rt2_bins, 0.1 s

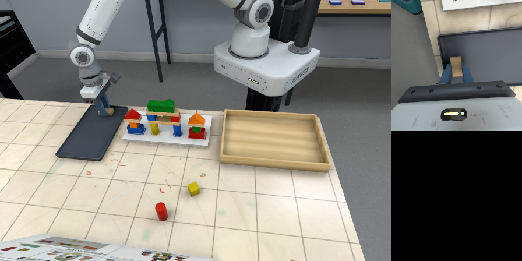R 635 -200 19, -1 0 -100, 80 61 -1, 24. Base. Camera 847 527 566, -47 -53 -71, -72 70 -4

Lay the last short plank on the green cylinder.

0 128 129 136 128 128 128 255 128 128 128
